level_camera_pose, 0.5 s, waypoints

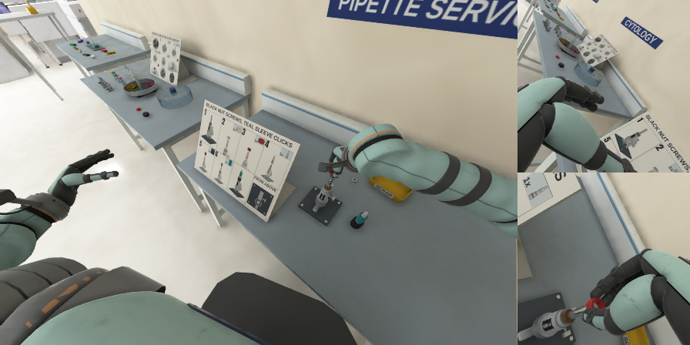R 198 387 313, 0 100 1, 16 -1 99, 12, tips 13 26 104, 18 49 105, 3 51 105. L -361 294 279, 76 9 64, 64 -9 -76, 81, tips 13 10 103, 18 -89 104, 3 -89 105. Base. Camera 623, -2 77 64, 100 3 0
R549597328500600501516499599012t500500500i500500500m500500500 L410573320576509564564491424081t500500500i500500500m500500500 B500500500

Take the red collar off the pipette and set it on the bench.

R533612314500600500516500599000t501513496i500490496m500496499 L409574320
